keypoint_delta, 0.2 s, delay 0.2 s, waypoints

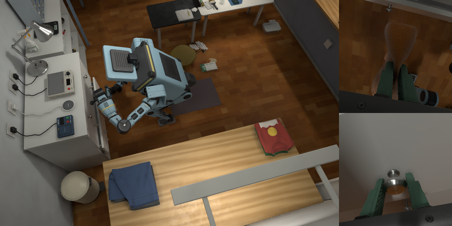R -716 2039 1178, -88 42 -22, -23 1 97, 34. L -527 1663 866, 0 100 0, -25 0 97, 9. Base. Camera 2414, 0 90 44, 100 1 0

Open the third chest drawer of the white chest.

R526499508492503534508501468 L500500500502499496500499505 B500501500
